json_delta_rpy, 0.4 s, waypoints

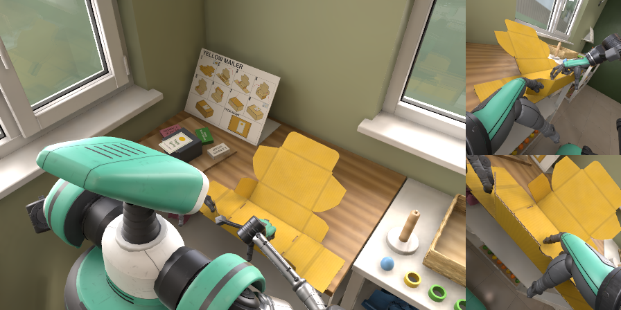R 407 -26 817, -4 -1 -100, 96 27 -5, 96, tips 15 -12 123, 24 106 124, 7 118 122, -10 40 67, -21 39 60. L 356 189 844, -29 -77 -56, -89 44 -15, 96, tips 15 12 123, 24 -106 124, 6 -105 125, -10 -40 66, -21 -39 60. Base. Camera -213 -441 1886, 57 47 -67, 63 -78 -1

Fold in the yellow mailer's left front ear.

{"right": {"position": {"x": -2.8, "y": -1.1, "z": -6.3}, "rotation": {"roll": -0.4, "pitch": 1.6, "yaw": 0.0}, "grip": 0.94, "thumb": {"thumb_x": -0.2, "thumb_y": 0.4, "thumb_z": 0.1}, "index": {"index_x": 0.0, "index_y": -1.8, "index_z": 0.9}, "middle": {"middle_x": -0.1, "middle_y": -23.4, "middle_z": 4.6}, "ring": {"ring_x": 0.0, "ring_y": 0.1, "ring_z": -0.2}, "little": {"little_x": -0.1, "little_y": -0.1, "little_z": 0.5}}, "left": {"position": {"x": 29.5, "y": -51.5, "z": 1.6}, "rotation": {"roll": 0.0, "pitch": 0.3, "yaw": -5.2}, "middle": {"middle_x": 0.4, "middle_y": -1.3, "middle_z": -0.2}, "ring": {"ring_x": 0.0, "ring_y": 0.0, "ring_z": -0.1}, "little": {"little_x": 0.3, "little_y": 0.0, "little_z": 0.1}}, "base": {"forward": -0.1, "left": -0.1, "turn_left": 0.0}}
